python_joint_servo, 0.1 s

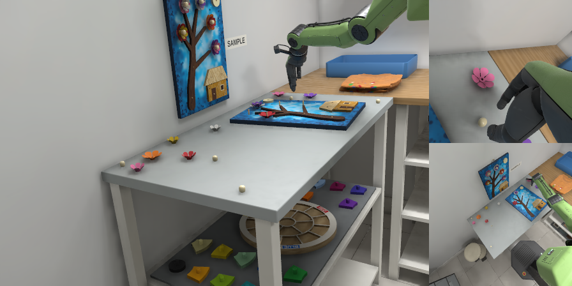R joints 40 33 42 -59 44, 594 -567 52, 0 0 -100, 49 -87 0, 15, tips 15 25 124, 15 68 125, 7 43 74, -10 40 66. Torso joints 738. Base. Camera 24 913 379, 51 -80 -32, -85 -51 -10
arm.servo_j([0.707, 0.583, 0.734, -1.030, 0.768])
arm.gripper.move(0.015)
arm.move_thumb(0.015, 0.025, 0.124)
arm.move_index(0.015, 0.068, 0.125)
arm.move_middle(0.007, 0.043, 0.074)
arm.move_ring(-0.010, 0.040, 0.066)
torso.move(0.738)
base.move(0.000, 0.000, 0.000)

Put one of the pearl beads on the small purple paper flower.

arm.servo_j([0.717, 0.574, 0.687, -0.982, 0.744])
arm.move_thumb(0.015, 0.026, 0.124)
